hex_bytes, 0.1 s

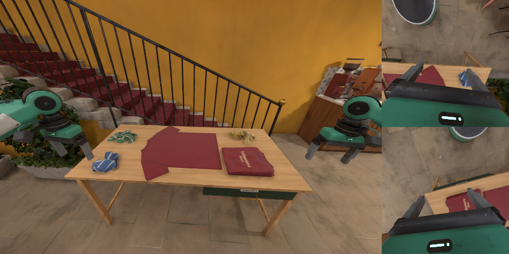R 513 349 352, 0 100 0, -99 0 17, 110. L -429 331 356, 0 100 0, -98 0 18, 110. Base. Head 10 31. Camera 1592, 0 51 86, 100 0 0

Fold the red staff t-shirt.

800800800800800800000800800800800800800000915883816800800
